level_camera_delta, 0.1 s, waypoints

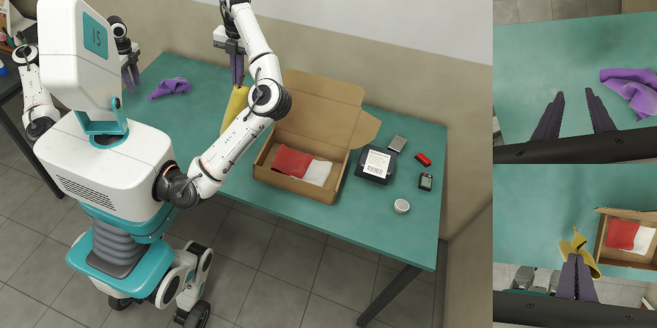R -25 677 892, 0 100 0, 92 0 -40, 3. L -454 890 1135, 0 100 0, 34 0 94, 39. Base. Camera 1018, 0 77 63, 100 -1 0

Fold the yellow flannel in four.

R550500480499500499497 L500501500500501500500 B500500500
